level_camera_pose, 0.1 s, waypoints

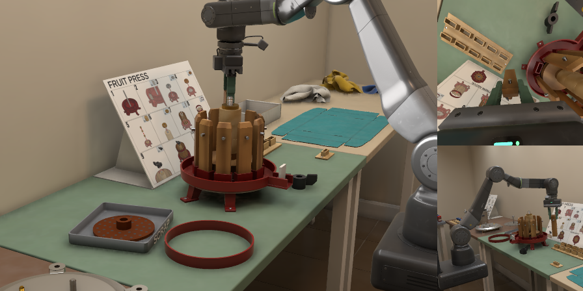R 36 336 1614, 0 100 0, 17 0 -99, 33. Base. Camera 542, 1 28 96, 100 -2 0
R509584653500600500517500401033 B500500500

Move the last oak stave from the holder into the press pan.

R510582647500600500548500412000
